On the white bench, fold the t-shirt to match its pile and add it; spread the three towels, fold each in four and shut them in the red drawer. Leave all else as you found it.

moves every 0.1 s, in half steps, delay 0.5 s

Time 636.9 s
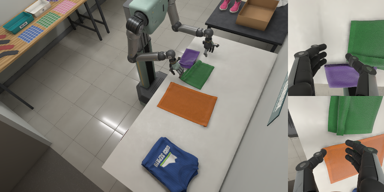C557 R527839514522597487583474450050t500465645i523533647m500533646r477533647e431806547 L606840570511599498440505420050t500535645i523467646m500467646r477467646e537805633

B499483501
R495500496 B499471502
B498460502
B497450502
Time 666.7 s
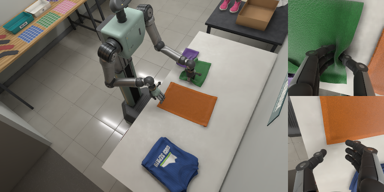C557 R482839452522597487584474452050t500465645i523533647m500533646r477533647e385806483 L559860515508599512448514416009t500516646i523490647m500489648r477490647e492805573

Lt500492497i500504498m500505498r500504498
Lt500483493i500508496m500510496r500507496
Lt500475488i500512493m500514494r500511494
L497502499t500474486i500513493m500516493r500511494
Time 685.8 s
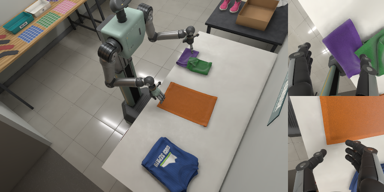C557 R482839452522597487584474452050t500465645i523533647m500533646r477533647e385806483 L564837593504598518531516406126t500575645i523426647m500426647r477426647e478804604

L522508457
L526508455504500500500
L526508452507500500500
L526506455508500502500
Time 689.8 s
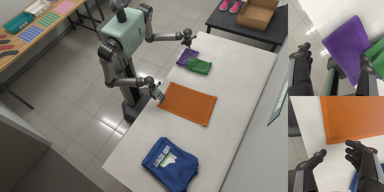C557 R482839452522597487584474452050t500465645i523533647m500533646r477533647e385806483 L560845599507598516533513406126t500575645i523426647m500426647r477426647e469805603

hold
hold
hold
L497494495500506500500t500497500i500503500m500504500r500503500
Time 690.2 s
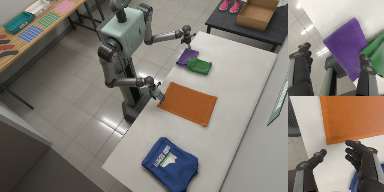C557 R482839452522597487584474452050t500465645i523533647m500533646r477533647e385806483 L560839600510599509533505406126t500575645i523426647m500426647r477426647e468806598

R498500501501500502500 L495490489502512499500t500493500i500507500m500507500r500507500
L496486483502516499500t500490500i500510500m500510500r500510500
R499502498501500502500 L495486482502518499500t500490499i500510499m500510499r500510499
L494486480502520499500t500491499i500510499m500511499r500510499
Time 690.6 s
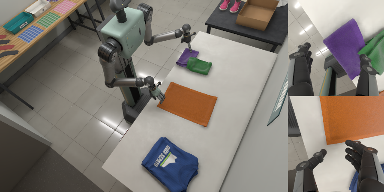C557 R482839452522597487584474452050t500465645i523533647m500533646r477533647e385806483 L560839600510599509533505406126t500575645i523426647m500426647r477426647e468806597

R498500501501500502500 L493486478503522498500t500493499i500510499m500511499r500510499
R498500501501500502500 L494484475503522498500t500494500i500511500m500511500r500511500
R498502501502500503500 L493486474503522501500t500494500i500511500m500511500r500511500
R500502500 L492486472503526501500t500493500i500512500m500511500r500511500
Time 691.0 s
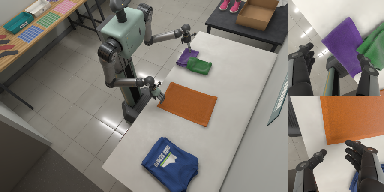C557 R482839452521597488584476452050t500465645i523533647m500533646r477533647e386806483 L559837597512599509520506402109t500565645i523438647m500438647r477438647e467806597

R500502500501500502500 L490486470503526498500t500492500i500512500m500512500r500512500
R500502500501500502500 L488486467503528498500t500491499i500512500m500512500r500512500
R498502501502500503500 L486486466503530498500t500490499i500511500m500511500r500511500
R498502501502500503500 L486488464503530498500t500490500i500505500m500505500r500505500
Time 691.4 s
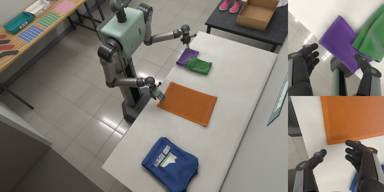C557 R482840452519597489585478452050t500465645i523533647m500533646r477533647e387806483 L559834592514599509506509401092t500559645i523449646m500449646r477449647e466806598

R500502500502500503500 L487490461503530498500t500490500i500504500m500504500r500505500
L486492459504530500500t500490500
R500502500502500503500 L484496460504532500500t500498500i500501500m500500501r500501500
R498502501 L482496457503534498500t500494500i500505500m500504500r500504500
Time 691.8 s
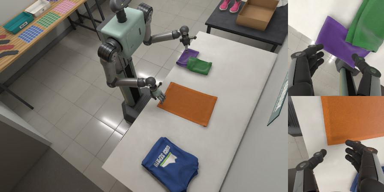C557 R482840452518598490585480451050t500465645i523533647m500533646r477533647e389806484 L557832585517598509485512402070t500550645i523463646m500463646r477462646e464806598

R498502501 L480498454503534498500t500499500i500501500m500501500r500501500
R498502501 L479500449503536498500t500495500
R498502501 L478500448502538499500t500495500i500501500m500502500r500502500
R500502500 L478500443502538499500t500488498i500505499m500506499r500505499
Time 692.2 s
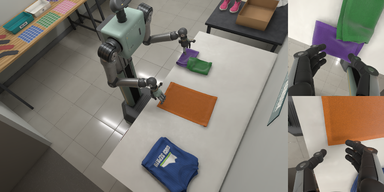C557 R483841452515599491586483451050t500465645i523533647m500533646r477533647e391807484 L554830575520598508460516410057t500540645i523466646m500466647r477466647e463806598

R500504500 L477502441503536498500t500498500i500499500m500499500r500499500
L474502441502536496500i500498500m500498500e492500495
R499502503 L472502442501536497500t500503501e492502491
R498502501 L469504441502538499500e497502495
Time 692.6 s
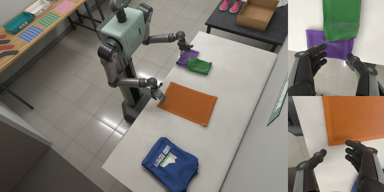C557 R483842452515599491586483451050t500465645i523533647m500533646r477533647e391807484 L550830564523597505437519425051t500536645i523468647m500468647r477468647e460806599

R498502501 L470504443503538498500e502500499
R500502500 L470504446503536498500e502500499
R501502502 L466504448502534499500e501500497
R500502500 L465504449503536501500
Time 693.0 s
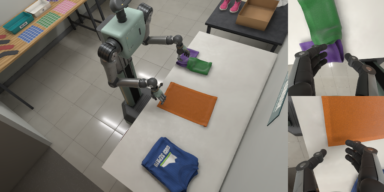C557 R483842452515599491586483451050t500465645i523533647m500533646r477533647e391807484 L545831552526597501421521443049t500534645i523468646m500468646r477468646e459806599

R498502501 L466506451504536502500
R498502501 L465510453504534502500
R499502503 L466512455504532502500
R499502503 L467512457504532502500
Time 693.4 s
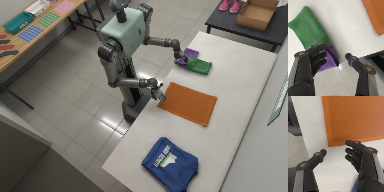C557 R484843453515599492586483451050t500465645i523533647m500533646r477533647e391807484 L538833538526596496407524471050t500535645i523467646m500467646r477467647e460806599

L467514457504532502500
R498502501 L468516458504530502500
L470516460504528502500
R500502500 L471516462504528502500
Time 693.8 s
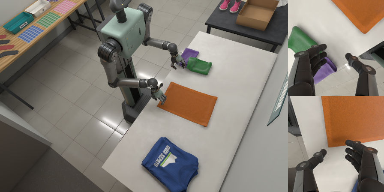C557 R484844453515599491586483451050t500465645i523533647m500533646r477533647e391807484 L531835528523597493403523496050t500535645i523467646m500467646r477467647e461806597

L473516465504526502500
R499500503 L472516468504524502500
R499502503 L473514470504524502500
L474514471501522502500
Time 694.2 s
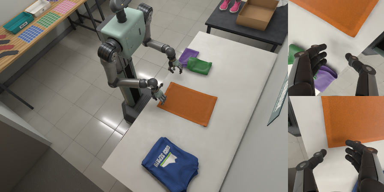C557 R484845453515599491586483451050t500465645i523533647m500533646r477533647e391807484 L524839519520598492404521519050t500535645i523467646m500467646r477467647e463807594

L478514474501520502500
R498500501 L478514476503518501500
L481510479503516501500
L488506489501510502500
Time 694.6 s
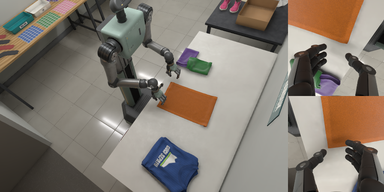C557 R484845453515599491586483451050t500465645i523533647m500533646r477533647e391807483 L519842512517598492408519535050t500535645i523467646m500467646r477467647e464807591

hold
hold
hold
hold
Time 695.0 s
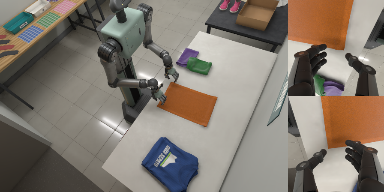C557 R484846453515599492586483451050t500465645i523533647m500533646r477533647e391807483 L515845506515598491414517549050t500535645i523467646m500467646r477467647e466808589

hold
R500508500 L500508500
R498516501501500502500 L500516500501500502500
R498522501502500503500 L501522502502500503500
R498526501502500503500 L501526502502500503500
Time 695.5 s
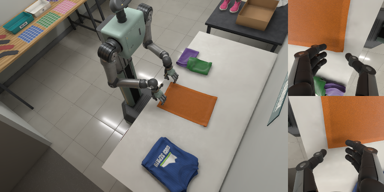C557 R484845453515599492586483451050t500465645i523533647m500533646r477533647e391807483 L515845506515599491415517549050t500535645i523467646m500467646r477467647e465808588

R497528499503500505500 L499530503503500505500
R497530499503500505500 L499530503503500505500
R498530501502500503500 L501530502502500503500
R498528501502500503500 L501528502502500503500
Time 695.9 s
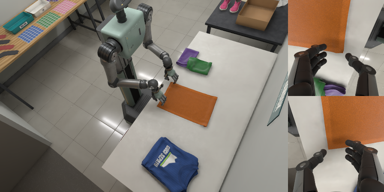C557 R484849453513599492586485451050t500465645i523533647m500533646r477533647e391807484 L515849506513599492414515549050t500535645i523467646m500467646r477467647e465808588

R498524501502500503500 L501524502502500503500
R498518501502500503500 L501518502502500503500
R498510501 L499510503
L498502501
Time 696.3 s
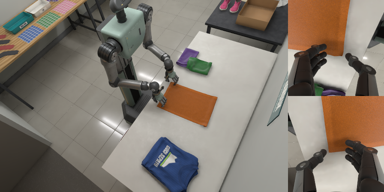C557 R484855452510599494586489451050t500465645i523533647m500533646r477533647e393807485 L515855506510599494414511549050t500535645i523467646m500467646r477467647e465808587

hold
hold
hold
R498502501 L498500501
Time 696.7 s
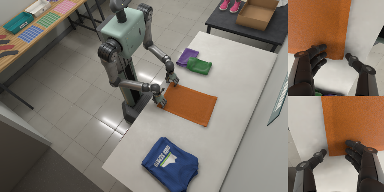C557 R484860452508600496587492451050t500465645i523533647m500533646r477533647e394807485 L516860506507600496414508550050t500535645i523467646m500467646r477467647e466808586

L498502501
R498504501
R498504501
R498504501 L498500501
L498502501
R500504500
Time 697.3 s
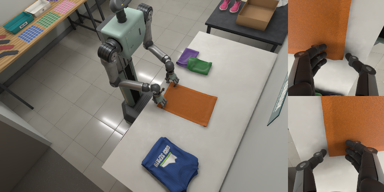C557 R483860452508600496586491451050t500465645i523533647m500533646r477533647e394807485 L516860506508600496414509550050t500535645i523467646m500467646r477467647e466808586

L500500500
Rt500500501 L500500500
hold
hold
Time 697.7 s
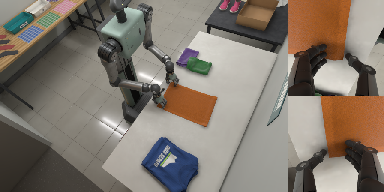C557 R483861452508600496586491451050t500465645i523533647m500533646r477533647e394807485 L516860506508600496414509550050t500535645i523467646m500467646r477467647e466808586

Rt500503500i500496500m500497500r500496500 L500500500t500496500i500503500m500503500r500503500
R502502499t500505500i500495500m500496500r500495500 L502500499t500495500i500505500m500505500r500505500
R505502497i500495500m500496500r500495500 L505500497
R507502496t500505500i500495500m500496500r500495500 L508500497t500495500i500505500m500505500r500505500
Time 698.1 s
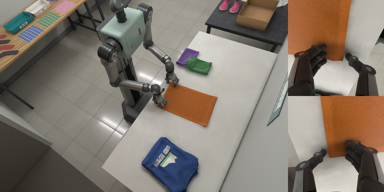C557 R484861452507600496587492451050t500465645i523533647m500533646r477533647e395807485 L516861506508600496414509550050t500535645i523467646m500467646r477467647e466808586

R507502496t500505500i500495500m500496500r500495500 L506500498t500495500i500505500m500505500r500505500
R505502497t500505500i500495500m500496500r500495500 L505500497t500495500r500505500
R505502497t500505500i500495500m500496500r500495500 L505500497t500495500i500504500m500504500r500505500
R505502497t500505500i500495500m500496500r500495500 L505502497t500495500i500504500m500504500r500505500
R505502497t500505500i500495500m500496500r500495500 L503502498t500495500i500504500m500504500r500505500
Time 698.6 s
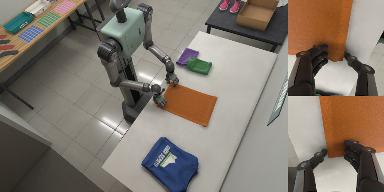C557 R484861452507600496587492451044t500468645i523528647m500529646r477528647e396808485 L517861506507600496414508550041t500531645i523472646m500472646r477472647e466808585

R507502496t500505500i500495500m500496500r500495500 L503502498t500495500i500504500m500504500r500505500
R507502496t500505500i500495500m500496500r500495500 L506502498t500495500i500504500m500504500r500505500
R507502496t500505500i500495500m500496500r500495500 L506502498t500495500i500504500m500504500r500505500
R505502497i500495500m500496500r500495500 L505500497t500495500i500504500m500504500r500505500
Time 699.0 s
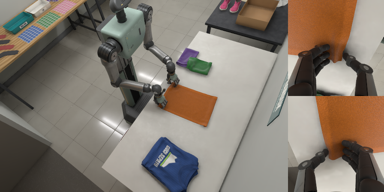C557 R486861451507600496587492450034t500472645i523522647m500524646r477521647e397808484 L518861505507600496414508550030t500525645i523477646m500478646r477478646e467808584

R506502498t500504500i500495500m500496501r500495500 L505500497t500495500i500504500m500504500r500505500
R506502498t500504500i500495500m500497501r500495500 L506502498t500495500i500504500m500504500r500505500
R502502499t500504500i500495500m500496500r500495500 Lt500495500i500504500m500504500r500505500
Rt500504500i500495500m500495500r500495500 Lt500495500i500504500m500504500r500504500
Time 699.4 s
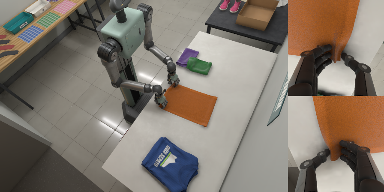C557 R487861450507600496586492450025t500476645i523517647m500519646r477516647e398808484 L519861504507600496413508549022t500521645i523481646m500482646r477483646e468808583

Rt500504500i500495500r500495500 Lt500495500i500504500m500504500r500505500
Rt500504500i500495500m500496500r500495500 Lt500495500i500504500m500504500r500505500
R497504502t500504500i500495500m500495500r500495500 Lt500494499i500504500m500505500r500505500
Rt500505500i500494500m500495500r500495500 Lt500494499i500504500m500505500r500505500
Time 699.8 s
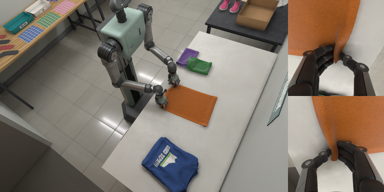C557 R488861450508600496586491450016t500481645i523511647m500514646r477510647e399808483 L520861504508600496414509550012t500516645i523486646m500486646r477489646e469808582

Rt500505500i500494500m500495500r500494500 Lt500494499i500504500m500505500r500505500
Rt500505500m500494500 Lt500494500i500504501m500506500r500505500
Rt500501499i500496499m500493499 Lt500499499i500505500m500502499
Rt500501499m500492499 L497504502i500505500
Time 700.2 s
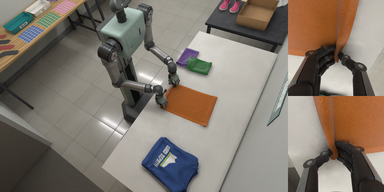C557 R488861450508600496586491451009t500484645i523506647m500511647r477506647e399808483 L520861504508600496414509549007t500513646i523490646m500489647r477493647e469808582

Rt500511496i500493497m500492497r500493497 L497504502i500506499r500504499
Rt500520491i500489494m500489494r500489494 Lt500488495i500505497m500508497r500506497
Rt500527487i500486493m500485492r500486493 Lt500479490i500508495m500513495r500510495
Lt500473486i500511494m500516494r500513493
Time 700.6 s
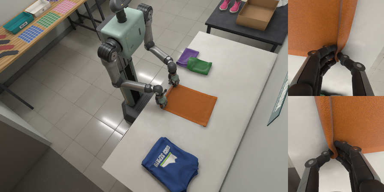C557 R489861450508600496586491451007t500484646i523503648m500509648r477503648e399808483 L520860504508600496414509550005t500512646i523494647m500489648r477497647e469808582

Rr500493496
Lr500507496
Lm500517493
hold
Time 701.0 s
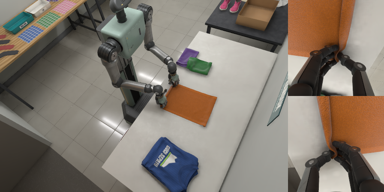C557 R488861450508600496586491451002t500490644i523499646m500509647r477494644e399808483 L520861503508600496414509549002t500510645i523498645m500490647r477501645e469808582

hold
Rr500496498 Lr500501500
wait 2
R499494498500500500500 L503492501499500498500
R504482495499500498500 L506482498498500497500
R510472494498500497500 L509474496497500495500
R512466492497500495500 L511468495i500507496r500501499
R513464491 L516464495498502497500
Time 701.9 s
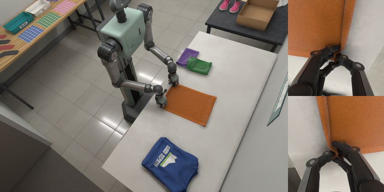C557 R488861450508600496586491450002t500490644i523499646m500510647r477493643e399808483 L520861503508600496413509549001t500508644i523500644m500489647r477509642e468808582

R517460489498500497500 L518462491498502497500
R522456486 L521458489
R524458485 L525458487
R526462485501500502500 L527462487
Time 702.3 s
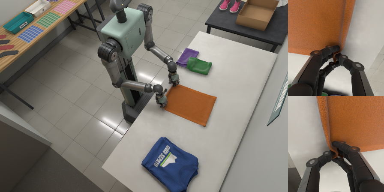C557 R490857449510599495586489450002t500490644i523499646m500510648r477493643e400808483 L522857502510599494414512549001t500507644i523500644m500488647r477509642e469808581

R526468485 L527468487
R526474485499500503500 L526474485501500502500
R524480485500500504500 L527480487504500502500
R522482486502500503500 L523484488504500502500
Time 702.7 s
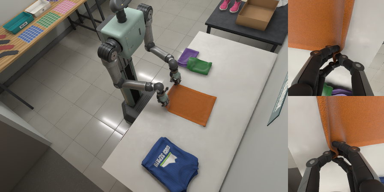C557 R495847446512599493586486450002t500490644i523499646m500510648r477493643e405808481 L527847500511599493414514550001t500507644i523500644m500488647r477509641e470808576

R520488490 L520488490501500502500
R513492494501498502500 L511492495
hold
R497498499500500500500 L499498503500500500500
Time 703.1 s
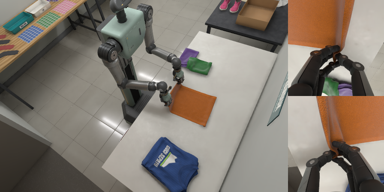C557 R501842442510599494586488450002t500490644i523499646m500510648r477493643e414808477 L533841496510599494414512550001t500507644i523500644m500488647r477509641e474807568

hold
hold
B502500500
B510501500
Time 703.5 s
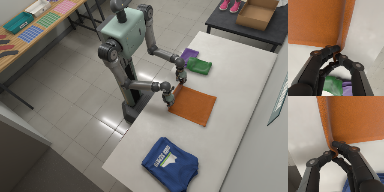C557 R504840441509600495586490450002t500490644i523499646m500510648r477493643e418807476 L536840494509599495414511550001t500507644i523500644m500488647r477509641e476806565

B521501500
B532502500
R505502497 B542502500
B549502499
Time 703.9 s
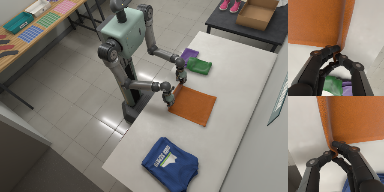C557 R504840441509599495586490450002t500490644i523499646m500510648r477493643e418807476 L536840495509599495414510549001t500507644i523500644m500488647r477509641e476806564

B553502499
L497498502 B554503500
B551503500
B547503500
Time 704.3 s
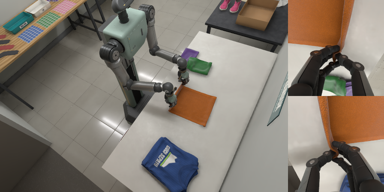C557 R512840436509599495586490450002t500490644i523499646m500510648r477493643e430807470 L544840490509599495414511549001t500507644i523500644m500488647r477509641e487806558

B540502500
B531502500
B520501500
B508500500
